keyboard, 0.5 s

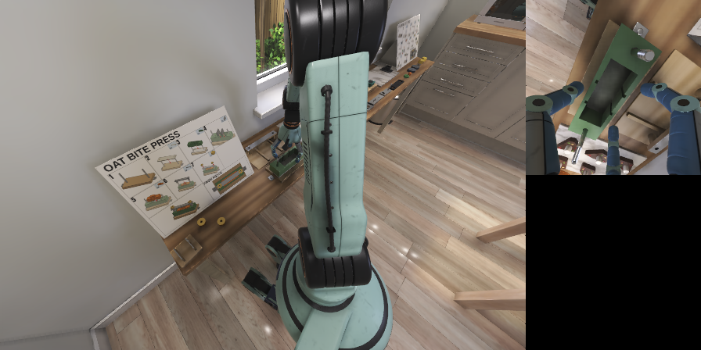R 107 557 528, 2 100 -1, -68 2 73, 90, tips 0 -56 147, 45 26 146, -45 26 146. Base. Camera 628, 0 81 59, 100 0 0

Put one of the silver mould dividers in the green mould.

> a22 r13 s23 i2 q5 j1 x28 thumb 0 15 0 index -13 -7 0 middle 14 -8 0
